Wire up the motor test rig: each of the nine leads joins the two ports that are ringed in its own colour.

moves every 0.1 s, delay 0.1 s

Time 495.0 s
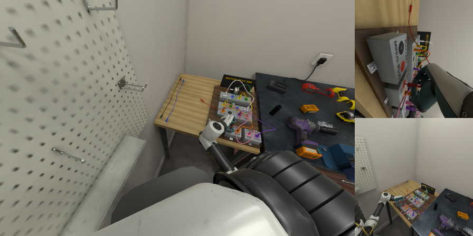C553 R584647344581558493516490598000t516536606i519555608m506545562r490543556l478542550e568627250 E478553

R498503499501505500500
R497504500501506500500
R497504500501505501500
R498504499500504501500
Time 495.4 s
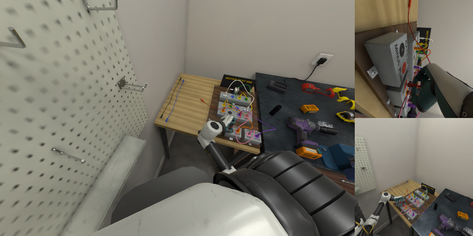C553 R584649344580558487524488596000t515536606i519555608m506545562r490543556l478542550e565628252 E478553

R498503499499503500500
R498503500499502500500
hold
hold
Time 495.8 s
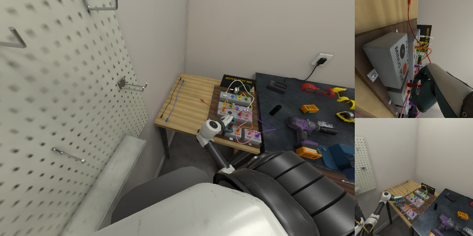C553 R584649344580558485527488596000t515536606i519555608m506545562r490543556l478542550e564628253 E478553

R498502499
hold
hold
R498503499501498500500t506524483i506476482
R498505499502495500500
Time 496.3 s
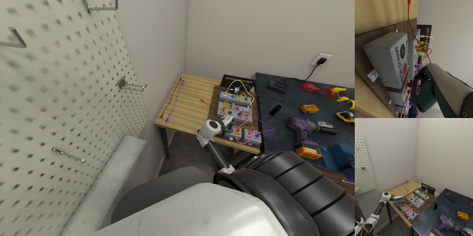C553 R584649344580558485526488596000t515536606i519555608m506545562r490543556l478542550e564628253 E478553

R497506498502491500500
R498506498503488500500
R498505498502486500500t507525483
R498505498500487500500
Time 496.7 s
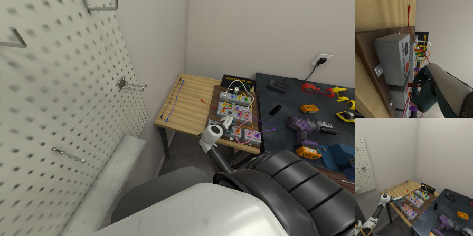C553 R584650344582558501510483598000t514537606i519556608m506545562r490543556l478542550e570626246 E478553

R498505499499491500500
R498505499499495500500
hold
hold
